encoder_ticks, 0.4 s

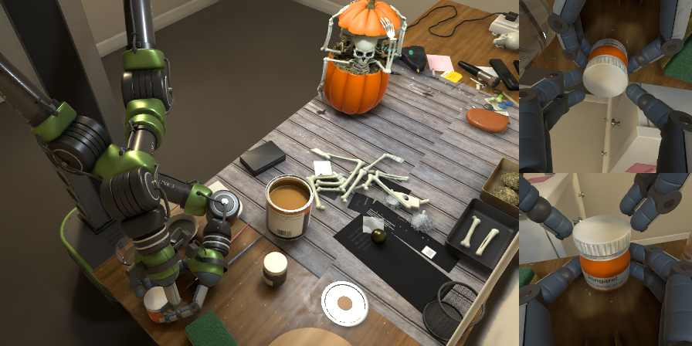R joints -25 27 49 -82 -79 -159, 607 -218 23, -10 -96 -24, -99 11 0, 44, tips 0 -31 145, 12 30 146, -12 31 146. L joints -40 39 65 -16 -68 -131, 608 -229 73, -5 -26 -96, 100 3 -6, 46, tips 0 32 146, 12 -33 147, -12 -30 147. Torso joints 519. Camera 979 -337 801, -45 50 -75, 75 66 0
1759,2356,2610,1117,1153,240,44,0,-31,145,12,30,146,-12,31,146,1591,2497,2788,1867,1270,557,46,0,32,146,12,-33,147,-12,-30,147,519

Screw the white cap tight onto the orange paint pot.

1759,2357,2608,1117,1153,241,29,0,-5,136,12,9,141,-12,10,141,1597,2499,2780,1900,1285,508,25,0,16,142,12,-22,145,-12,-19,145,519
